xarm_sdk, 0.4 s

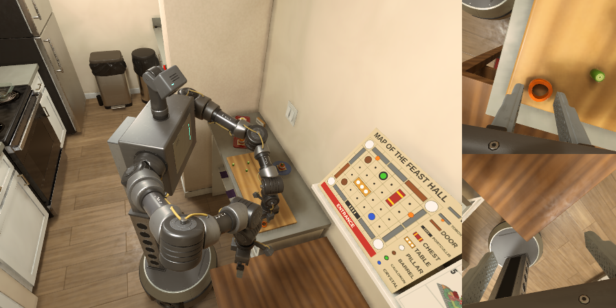R 457 -349 261, 0 0 -100, 0 -100 0, 110. L 534 -32 45, 0 0 -100, 82 58 0, 39. Base. Camera 461 -805 1217, -11 72 -69, 98 19 4
right.set_servo_cartesian([457.4, -349.1, 260.9, -180.0, 0.0, 0.0])
right.set_gripper_position(850)
left.set_servo_cartesian([534.1, -31.7, 44.8, 179.9, 0.1, 125.4])
left.set_gripper_position(298)
base.move(0.0, 0.0, 0.0)

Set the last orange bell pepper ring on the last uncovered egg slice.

right.set_servo_cartesian([457.6, -348.8, 261.0, -180.0, 0.0, 0.0])
left.set_servo_cartesian([534.6, -31.1, 28.2, 179.9, 0.2, 125.4])
